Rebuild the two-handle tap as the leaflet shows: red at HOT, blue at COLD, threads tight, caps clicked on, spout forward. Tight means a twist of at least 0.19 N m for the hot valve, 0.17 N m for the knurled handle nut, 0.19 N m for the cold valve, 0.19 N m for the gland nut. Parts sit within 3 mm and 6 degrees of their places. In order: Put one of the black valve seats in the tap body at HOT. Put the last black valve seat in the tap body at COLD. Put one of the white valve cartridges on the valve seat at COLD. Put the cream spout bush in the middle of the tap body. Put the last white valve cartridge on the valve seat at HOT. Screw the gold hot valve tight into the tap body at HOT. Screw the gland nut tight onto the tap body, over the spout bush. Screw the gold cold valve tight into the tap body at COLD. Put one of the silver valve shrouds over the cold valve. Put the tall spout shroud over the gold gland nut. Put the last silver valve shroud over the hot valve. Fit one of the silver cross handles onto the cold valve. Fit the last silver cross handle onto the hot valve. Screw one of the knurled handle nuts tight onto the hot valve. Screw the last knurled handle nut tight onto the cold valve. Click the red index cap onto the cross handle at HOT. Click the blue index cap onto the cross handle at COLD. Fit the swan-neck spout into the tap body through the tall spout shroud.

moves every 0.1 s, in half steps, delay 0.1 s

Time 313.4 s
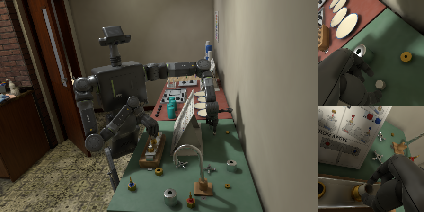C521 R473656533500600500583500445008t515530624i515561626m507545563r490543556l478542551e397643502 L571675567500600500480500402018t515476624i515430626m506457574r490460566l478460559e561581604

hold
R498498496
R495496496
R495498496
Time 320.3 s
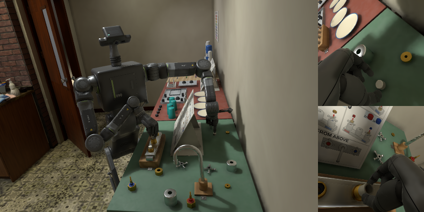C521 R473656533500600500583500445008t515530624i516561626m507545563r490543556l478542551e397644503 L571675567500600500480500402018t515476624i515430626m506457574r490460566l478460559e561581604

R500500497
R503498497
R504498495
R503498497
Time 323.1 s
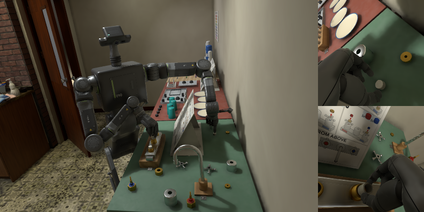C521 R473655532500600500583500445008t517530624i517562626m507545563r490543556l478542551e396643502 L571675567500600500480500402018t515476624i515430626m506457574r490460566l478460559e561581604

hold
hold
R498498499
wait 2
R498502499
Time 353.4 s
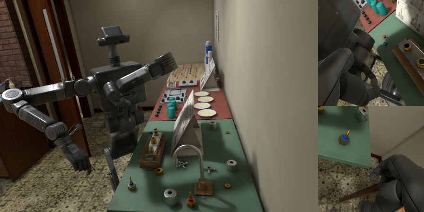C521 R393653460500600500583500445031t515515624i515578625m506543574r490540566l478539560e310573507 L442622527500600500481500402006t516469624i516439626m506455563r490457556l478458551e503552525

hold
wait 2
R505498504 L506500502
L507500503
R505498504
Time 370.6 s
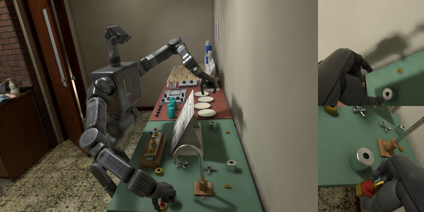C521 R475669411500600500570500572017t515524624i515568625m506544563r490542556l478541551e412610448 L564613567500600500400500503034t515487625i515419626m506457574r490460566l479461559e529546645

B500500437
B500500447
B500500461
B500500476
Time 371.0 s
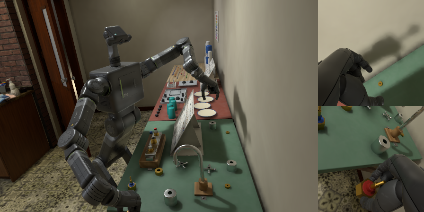C521 R448669406500600500581500559017t515524624i515568625m506544563r490542556l478541551e392610453 L561613546500600500402500519034t515487625i515419626m506457574r490460566l479461559e539546629

hold
hold
hold
hold
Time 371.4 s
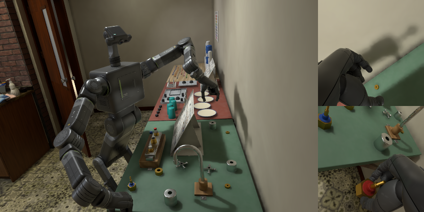C521 R446669406500600500581500558017t515524624i515568625m506544563r490542556l478541551e390610453 L560613544500600500402500521034t515487625i515419626m506457574r490460566l479461559e540546627

hold
R504478527500496500500
R510460554500494500500
R514456584500490500500
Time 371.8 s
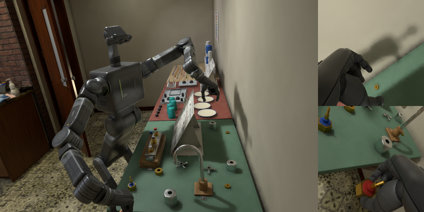C521 R447667409500600500580500560017t515524624i515568625m506544563r490542556l478541551e388610454 L560613544500600500402500521034t515487625i515419626m506457574r490460566l479461559e540546627

R517462603500488500500
R519468613500486500500
R520472612501488498500
R522474613501488498500
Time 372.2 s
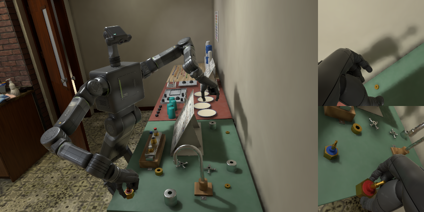C521 R451660430499600499575501566017t515524624i515568625m506544563r490542556l478541551e375609456 L560613544500600500402500521034t515487625i515419626m506457574r490460566l479461559e540546627

R520476612501486498500e475484503
R521478614503486500500
R520480612502486501500
R521480614500486500500
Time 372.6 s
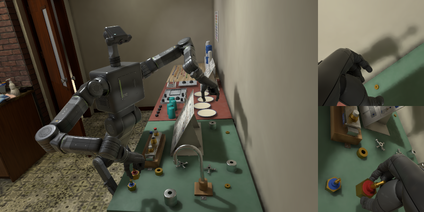C521 R456655456499600500567501574017t515524624i515568625m506544563r490542556l478541551e369606457 L560613544500600500402500521034t515487625i515419626m506457574r490460566l479461559e540546627

R522480613501486498500
R522482613501488498500
R521484610501488498500
R522484613500486500500
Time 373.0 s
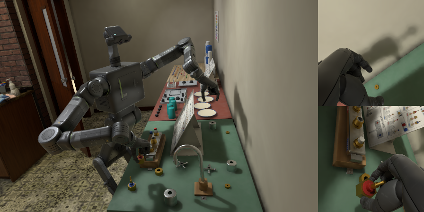C521 R461652479500600500560500580017t515524624i515568625m506544563r490542556l478541551e373610458 L560613544500600500402500521034t515487625i515419626m506457574r490460566l479461559e540546627

R520486612500486500500
R522486613501486498500
R521488614503486500500
R520488612502486501500
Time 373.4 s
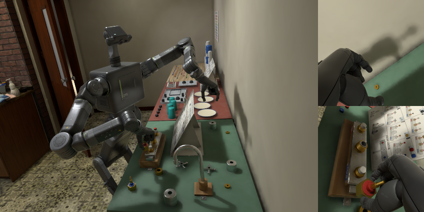C521 R466650503500600500551500586017t515524624i515568625m506544563r490542556l478541551e385620459 L560613544500600500402500521034t515487625i515419626m506457574r490460566l479461559e540546627

R520490612500486500500
R521492614500486500500
R519494613500488500500
R519494613501488498500
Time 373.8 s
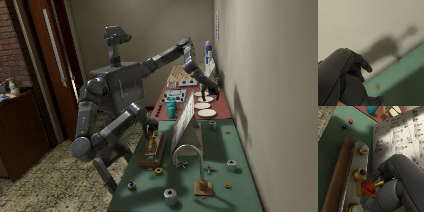C521 R470649526499600500543501590017t515524624i515568625m506544563r490542556l478541551e404630465 L560613544500600500402500521034t515487625i515419626m506457574r490460566l479461559e540546627

R520498612501486498500
R519504610501486498500
R518510605500488500500
R512520577500490500500
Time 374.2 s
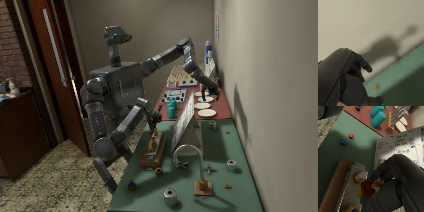C521 R475649547500600500535500594017t515524624i515568625m506544563r490542556l478541551e418635473 L561613544500600500402500521034t515487625i515419626m506457574r490460566l479461559e540546627

R506528546
R501522518501498498500
hold
hold
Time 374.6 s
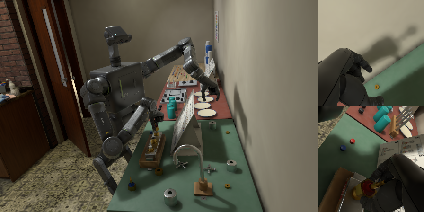C521 R477654555500600499531501595017t515524624i515568625m506544563r490542556l478541551e425639480 L561613544500600500402500521034t515487625i515419626m506457574r490460566l479461559e540546627

hold
hold
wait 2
R497498497
hold
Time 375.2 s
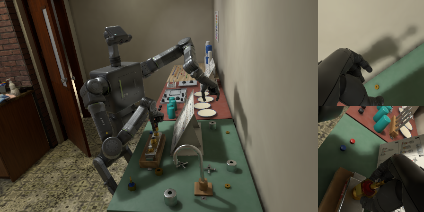C521 R477654555500600500531500595017t515524624i515568625m506544563r490542556l478541551e425639480 L561613544500600500402500521034t515487625i515419626m506457574r490460566l479461559e540546627

hold
hold
R497500500
R498502499
R498504499t501521494m500501500r499501499l500501500
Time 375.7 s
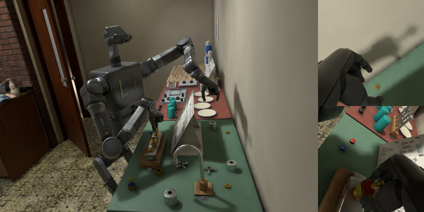C521 R476654555500600500531500595017t515524624i515568625m506544563r490542556l478541551e425639480 L561613544500600500402500521034t515487625i515419626m506457574r490460566l479461559e540546627

R498506499
R498508499
R497508500
R497508500
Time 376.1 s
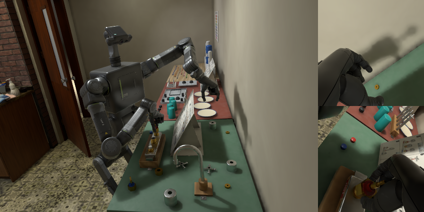C521 R477656555500600500531500595018t515524624i515568625m506545563r490543556l478542551e424640480 L561613544500600500402500521034t515487625i515419626m506457574r490460566l479461559e540546627

R498508499
R498508499
R499508502
R497506500
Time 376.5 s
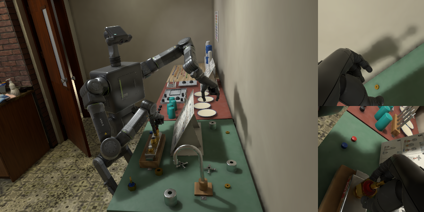C521 R477658555500600500531500595017t514525624i515569625m506545563r490543556l478542551e422640480 L561613544500600500402500521034t515487625i515419626m506457574r490460566l479461559e540546627

R498496499t502519495
hold
hold
hold
hold
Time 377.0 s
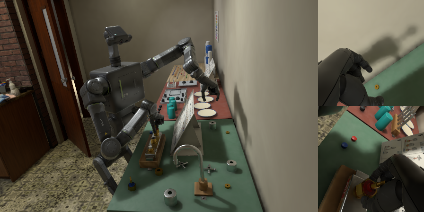C521 R477658555500600500531500595017t514525624i515569625m506545563r490543556l478542551e423640480 L561613544500600500402500521034t515487625i515419626m506457574r490460566l479461559e540546627

hold
R497498497500534500500
R497498497500570500500
R496498499501586498500
R496498499500586497500e454544553
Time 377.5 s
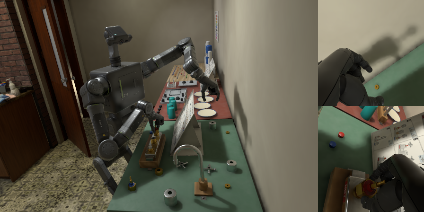C521 R477658555499600500559501581017t514525624i515569625m506545563r490543556l478542551e418643482 L561613544500600500402500521034t515487625i515419626m506457574r490460566l479461559e540546627

R496498499498588499500
R498498499500588500500
R498498499500586500500
R497498500498580499500t502514497i502485496
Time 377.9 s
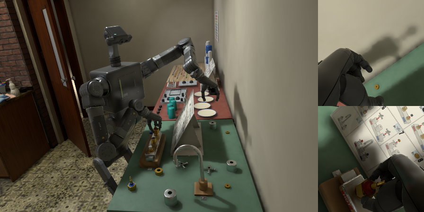C521 R476658555500600501595500530017t514525624i515569625m506545563r490543556l478542551e411652495 L560613544500600500402500521034t515487625i515419626m506457574r490460566l479461559e540546627

R497496500498552499500t501505499i501495499
Rt500499500i500501500
R498498499i500501500
R498498499500492500500t501498500i500501500
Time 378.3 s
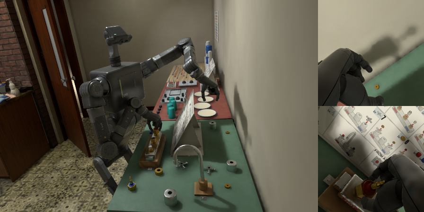C521 R476658555500600500600500500020t513523624i515571626m506545563r490543556l478542551e409656507 L561613544500600500402500521034t515487625i515419626m506457574r490460566l479461559e540546627

R498500499500456500500t501498500i500502500
R500500500500418500500t501494500i500506500m500499502r500499501l500499501
R498498499500400500500m500501504r500499502l501497503
R498498499500396500500m500499505r500500505l501497504
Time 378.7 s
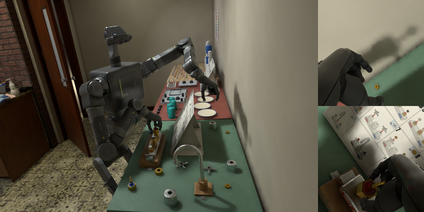C521 R476658555500600499593500538026t514519624i515575626m506545564r490542556l478542551e410653498 L560613544500600500402500521034t515487625i515419626m506457574r490460566l479461559e540546627

R498498499500396500500i500501500m500499509r500499504l501499505
R499500502502394501500m500499508r500499507l501500504
R499500502502394501500m500501508
R496500502502394501500m500501508r500499503l500500502e569458481
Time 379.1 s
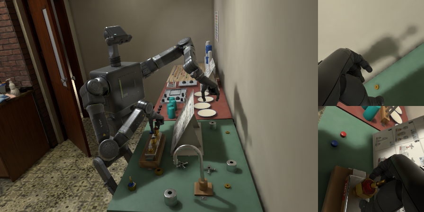C521 R477658555500600499541501591029t515517624i515577626m506544572r490541563l479539557e419642481 L561613544500600500402500521034t515487625i515419626m506457574r490460566l479461559e540546627

R496498502502394501500m500500507r500500502l500500502
R496498502502394501500
R497498500502396501500m500500503r500500501
R497498500500396500500m500500502e591450525
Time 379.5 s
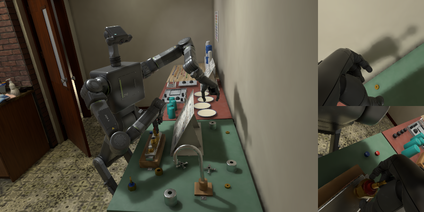C521 R477658555500600500458500591029t515516624i515577626m506544579r490541566l478539559e440631481 L561613544500600500402500521034t515487625i515419626m506457574r490460566l479461559e540546627

R496498502500396500500e597424517
R496498499500394500500e600404519
R497498497500396500500m500500499e593402532
R497498497500396500500e577422547
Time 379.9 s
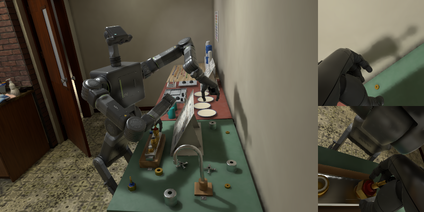C521 R477658555500600500411500545029t515516624i515577626m506543581r490540566l478539559e455619484 L561613544500600500402500521034t515487625i515419626m506457574r490460566l479461559e540546627

R497498497500398500500m500500498
R496498499501396498500m500500497
R494498498501396498500m500500497e537470556
R497498497500398500500t501503501i500497500m500501495
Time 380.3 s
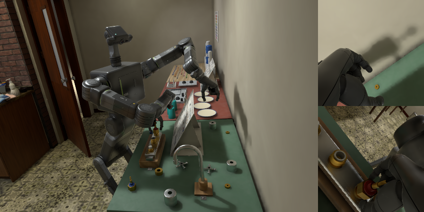C521 R476658555500600500404500471028t515516624i515577626m506543578r490540566l478539559e469607495 L561613544500600500402500521034t515487625i515419626m506457574r490460566l479461559e540546627

R500498497500398500500t501505501i500495500m500501497e530462545
R500498497500402500500i500494500m500500498
R500498497500438500500t500505500i500494500e515470520
R498498499502476501500t500506500i500494500
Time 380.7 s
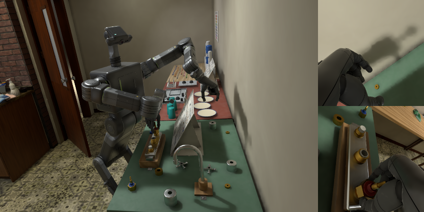C521 R476658555500600499446500416022t515521625i515572626m506544574r490540566l478539559e475600504 L560613544500600500402500521034t515487625i515419626m506457574r490460566l479461559e540546626

Rt500501500i500494500
Rt500503499i500498499
Rt500510498i501491498m500500499r500500499
R500498500t501519495i502485495m500500497r500500497l501500497
R500498500501510498500t501523494i503480494
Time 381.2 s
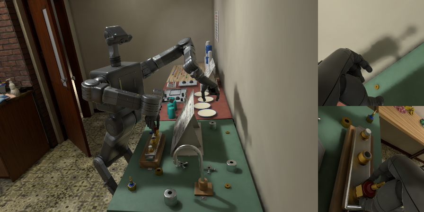C521 R476658555500600499451499413018t516522625i515568625m506544574r490540566l478539559e476598505 L560613544500600500402500521034t515487625i515419626m506457574r490460566l479461559e540546626

R500498500501546498500m500500497r500500497
R500498500503584500500i502481494m500500497r500500497l501501498
R500498500502604501500t503522494m500500497l501501498
R500498500502606501500m500500497r500500497l500500498e472528452
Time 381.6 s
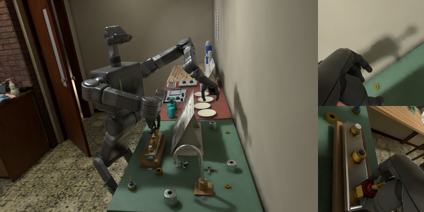C521 R476658555501600500422500438018t514523625i516567625m506544572r490540562l479540555e473603500 L560613544500600500402500521034t515487625i515419626m506457574r490460566l479461559e540546627

R501498498502608501500m500500497l500500498
R501498498503610500500m500500497r500501497l500500498
R501498498501610498500
R501498498502610501500m500500497r500501498l500501498e445522427
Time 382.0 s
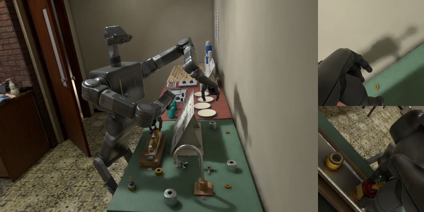C521 R476659555501600499400501509018t515524624i515568625m506545571r490541559l479540553e465608488 L561613544500600500402500521034t515487625i515419626m506457574r490460566l479461559e540546627

R501498496502610501500
R501498496503610500500m500500497r500501498
R501498496503608500500
R499498494503608500500
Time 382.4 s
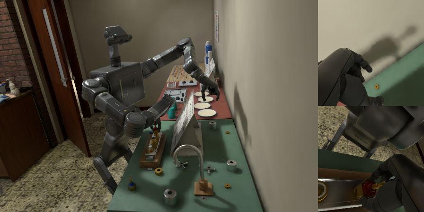C521 R476659556500600499434501575018t515524624i515568625m506546569r490542556l478541551e451612474 L561613544500600500402500521034t515487625i515419626m506457574r490460566l479461559e540546627

R499498494501610498500m500500497r499501499l500501500
R498498496501610498500
R498498496504608498500
R498498496504610498500t501520494m500499498
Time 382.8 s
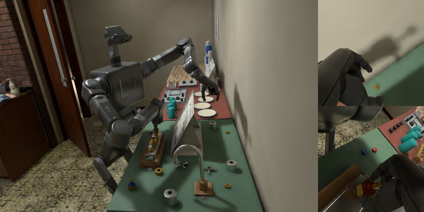C521 R477659555500600498504502600018t516524624i515568625m506547566r490543556l478542551e436616465 L561613544500600500402500521034t515487625i515419626m506457574r490460566l479461559e540546627

R495498496501608498500
R497498497501608498500
R497498497501610498500t501519495i503479494m500499498
R497498497501608498500
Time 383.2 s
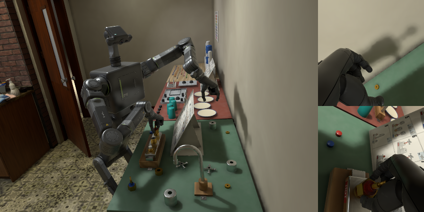C521 R477659555500600499572501570018t516525624i515569625m506546564r489543556l478542551e427629470 L561613544500600500402500521034t515487625i515419626m506457574r490460566l479461559e540546627

R497498497501610498500
R497496497501602498500t500515496i502484496
R497496497500566500500t500505499i501495499
Rt500499500i500501500m500500501
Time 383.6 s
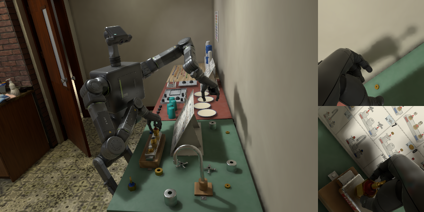C521 R476659555500600500599500512017t516525624i515569625m506545563r489543556l478542551e426641484 L561613544500600500402500521034t515487625i515419626m506457574r490460566l479461559e540546627

R498496499500506500500i500501500
R498498499500494500500t500499500i499502500
R498498499500458500500t500498500i500502500
R498500499500420500500t500494500i500505500m500500501r500499501l500499501e494440415
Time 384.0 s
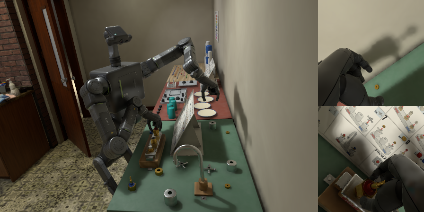C521 R476659555500600499600500506021t516523624i514572626m506545563r489543556l478542551e426641484 L560613544500600500402500521034t515487625i515419626m506457574r490460566l479461559e540546627

R498498499502400501500m500500502r500499502l500500503
R498498499502396501500m500497506r500498506l500499504
R497498500503396500500t499498500m500499507r500499504l501498506
R499498502504394501500m500498508
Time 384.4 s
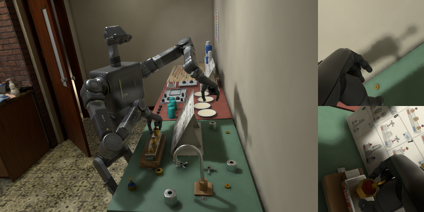C521 R476659555500600498578501562028t516517624i515576626m506544565r490541559l478542553e427629470 L560613544500600500402500521034t515487625i515419626m506457574r490460566l479461559e540546627

R497500503503394503500m500499508r500500502l501500502
R497500503502396501500m500500508l501500502e560446499
R497498503503398500500m500502506r500500502
R497498503502396501500m500503505r500500502
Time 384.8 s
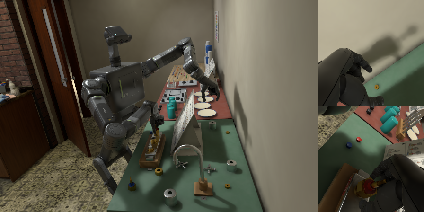C521 R477659555500600499514501599028t515516624i515577626m506542574r490541562l478540558e437614464 L561613544500600500402500521034t515487625i515419626m506457574r490460566l479461559e540546627

R496498502500394500500m500502504r500500502l500499501
R496498502500394500500r500500502
R496498499500394500500m500501502r500500502
R496498499500396500500m500501501
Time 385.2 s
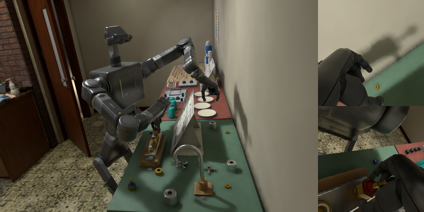C521 R477659555500600500442500581029t515516624i515577626m506544579r490540565l478539560e452610474 L561613544500600500402500521034t515487625i515419626m506457574r490460566l479461559e540546627

R496498499500396500500
R496498499500396500500m500501500
R496498499501396498500m500501499e551472570
R497498497501396498500m500501498
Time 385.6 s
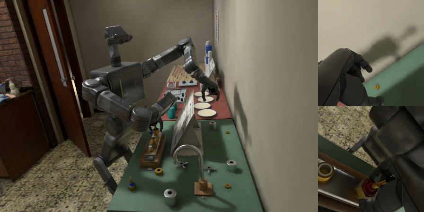C521 R476659556499600500400499509029t515516624i515577626m506544579r490540566l478539560e468605492 L561613544500600500402500521034t515487625i515419626m506457574r490460566l479461559e540546627

R497498497498396499500m500501498
R498500496498396499500t500503500i500496500m500499496e523498554
R498500496500396500500t500505500i500494500
R498498496500404500500t500505500i500494500e521470535
